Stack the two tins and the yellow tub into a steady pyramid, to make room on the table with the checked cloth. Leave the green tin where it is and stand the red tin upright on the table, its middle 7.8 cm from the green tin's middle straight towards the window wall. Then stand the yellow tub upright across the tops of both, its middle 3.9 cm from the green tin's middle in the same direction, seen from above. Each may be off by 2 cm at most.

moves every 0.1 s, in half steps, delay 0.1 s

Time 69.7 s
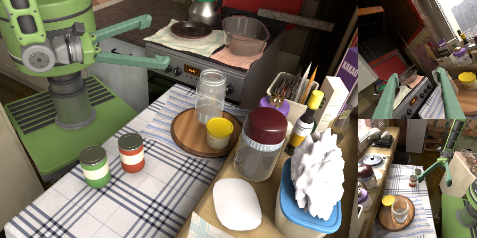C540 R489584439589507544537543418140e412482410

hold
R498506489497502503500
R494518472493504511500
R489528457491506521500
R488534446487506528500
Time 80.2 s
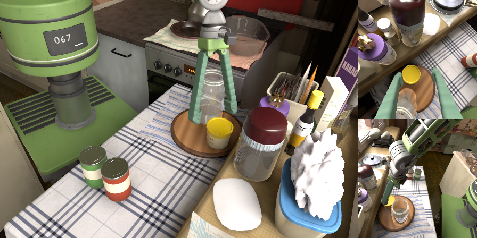C540 R531626402507596472412493453109e464478457

R518512510502502498500
R509506504
hold
hold
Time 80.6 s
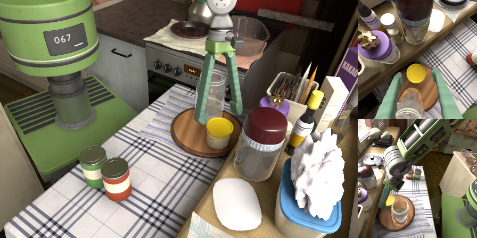C540 R535629404507596473412494454109e467482458

hold
hold
R500516498
R503534495
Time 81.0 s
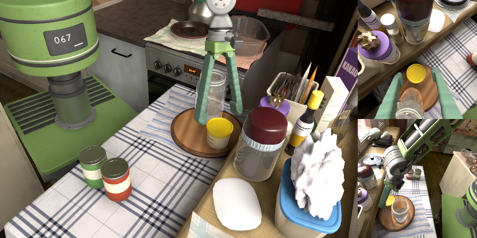C540 R535629404508596473412494454109e467482458

R506554493
R506564493
R504562493
R504554493
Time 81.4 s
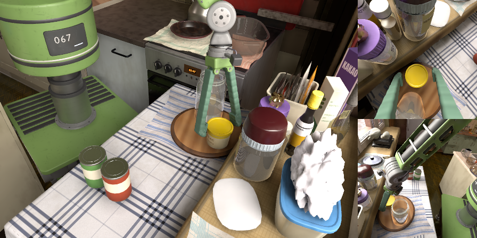C540 R536641403507596473412494454109e470491456

R503540495
R503528497498500500468
R502514500
R502506500
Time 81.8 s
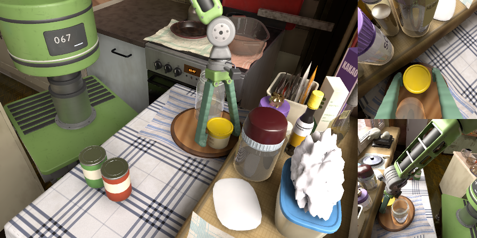C540 R537649401507596473412493454109e472499454

hold
hold
hold
hold
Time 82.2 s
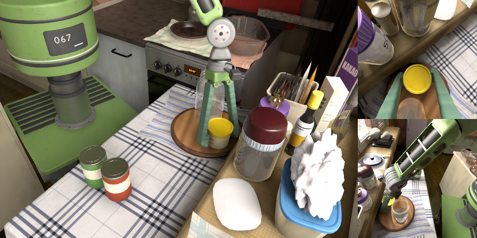C540 R537649401507596473412493454091e472499454

hold
hold
R494484499
R487464495500500500493
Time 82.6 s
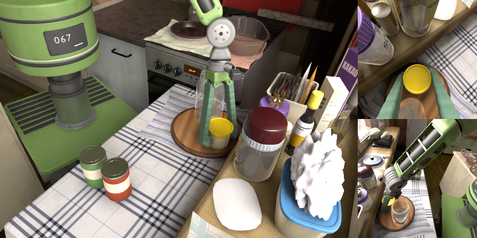C540 R537649401507596473412493454081e472499454

R476442486500500500504
R465426482500502500500
R450422474502506500500
R438428467502508502500
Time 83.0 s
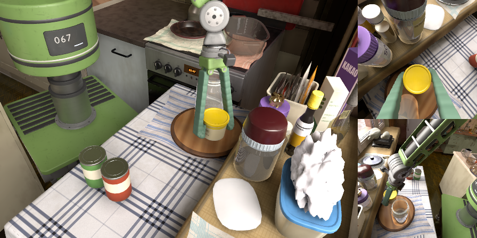C540 R530636398508596472411494455081e468488454

R429444461502510502500
R420458457500512502500
R414470454500512502500
R412476453500512502500
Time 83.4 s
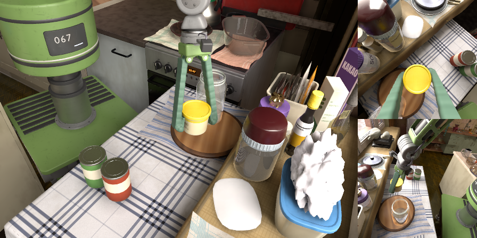C540 R514624390506596472408494462081e457474450

R412482453500512502500
R410486453500512502500
R411486451500512502500
R413484451500512502500
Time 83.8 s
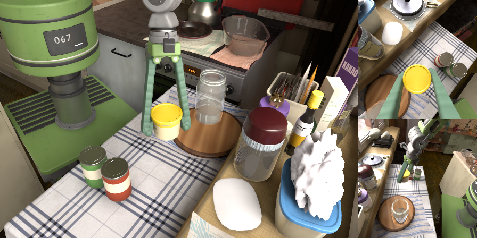C540 R494620380503596472405494470081e447466444

R412486453500512502500
R412490453500512502500
R410496453500510502500
R414502454500508502500
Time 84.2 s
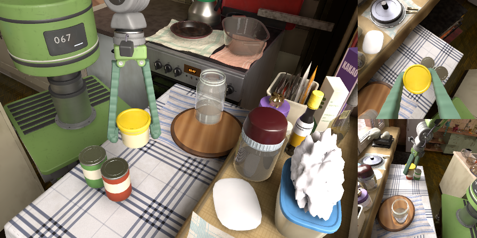C540 R474618369501596472403494478081e437462438

R425510460500508500500
R440520468
R458522478500502502500
R474518486
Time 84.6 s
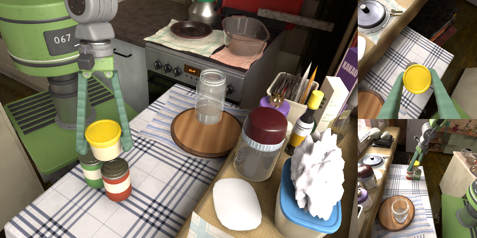C540 R458621361500596472402495483081e428462431

R489510493
hold
R500498500
hold
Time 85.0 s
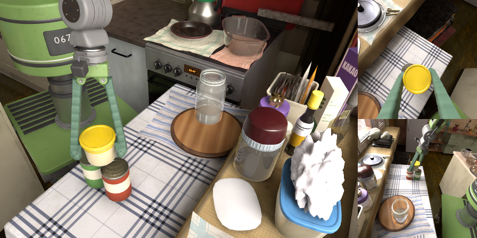C540 R456623360499596472402494483081e427464429

R500500500
R502512500
R502524498
R502522498
R500516500
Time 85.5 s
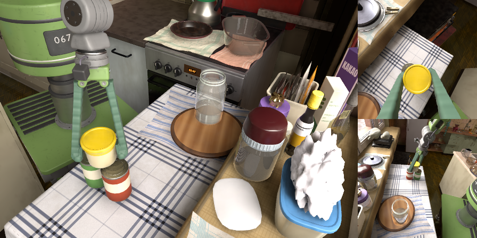C540 R456626360499596472402494483081e428466428

hold
hold
R500502500
hold
R500500500
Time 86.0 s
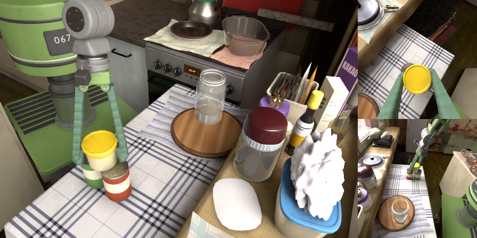C540 R456628360499596472402494483081e429468427

hold
hold
hold
R500500500500500500532
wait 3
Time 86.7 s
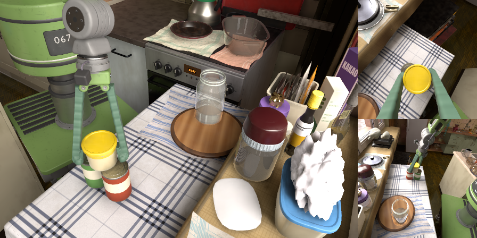C540 R456628360499596472402494483086e429468427

hold
hold
hold
hold
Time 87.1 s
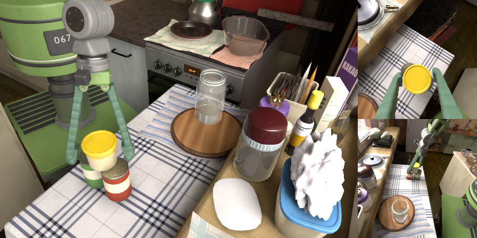C540 R456628360499596472402494483113e429468427

R500498500
R499484504
R498466510
R496440518
R495416521
